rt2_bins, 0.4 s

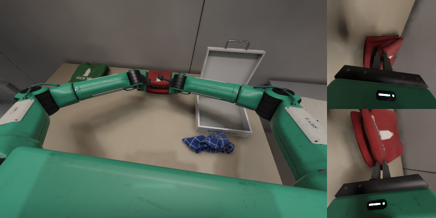R 722 49 891, 65 25 -72, 75 -6 66, 7. L 717 195 891, 67 -10 -74, 75 4 67, 8. Base. Head 8 55. Camera 128 11 1472, 56 8 -82, 14 -99 0

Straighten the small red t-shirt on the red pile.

0 118 128 113 128 127 128 243 117 127 113 129 125 127 242 128 128 128 128 128
